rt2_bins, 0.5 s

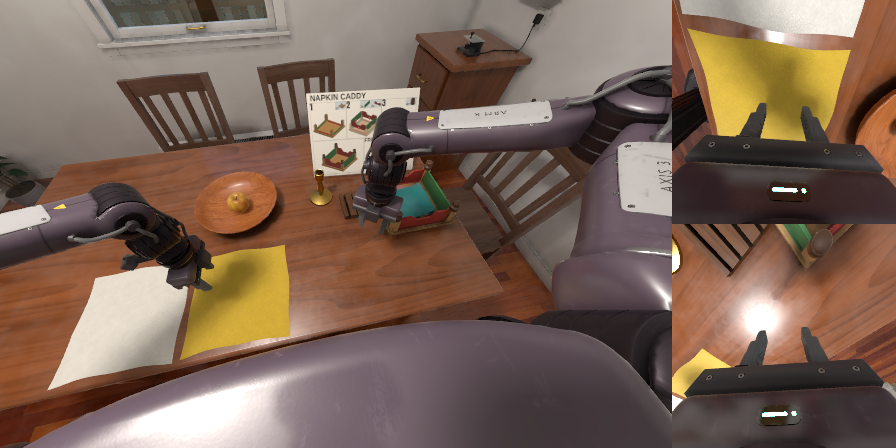R 443 -185 149, 0 0 -100, -59 -80 0, 49. L 405 274 101, 0 0 -100, 100 0 0, 50. Base. Head -12 56. Camera 125 -14 670, 54 -12 -83, -21 -98 0

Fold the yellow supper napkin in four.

0 109 203 115 128 127 66 141 122 139 123 128 128 128 140 128 128 128 128 128
